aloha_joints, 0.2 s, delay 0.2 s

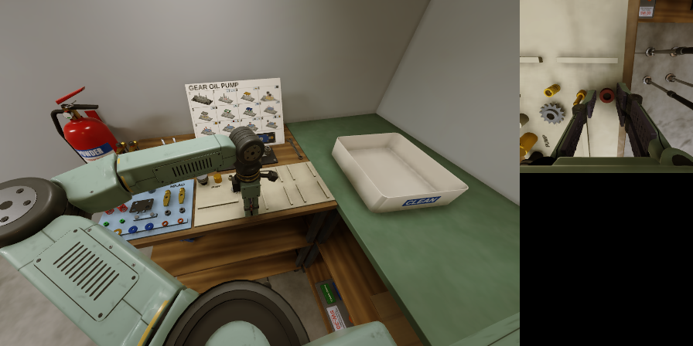R joints -53 103 82 132 75 87 15, 566 -85 27, 0 0 -100, -100 6 0, 33. Torso joints 599. Camera 234 -23 512, 68 -20 -70, -28 -96 0
[-0.934, 1.793, 1.434, 2.299, 1.314, 1.526, 0.261, 0.28, 0.599]

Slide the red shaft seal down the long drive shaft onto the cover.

[-0.934, 1.793, 1.433, 2.299, 1.314, 1.526, 0.260, 0.11, 0.599]
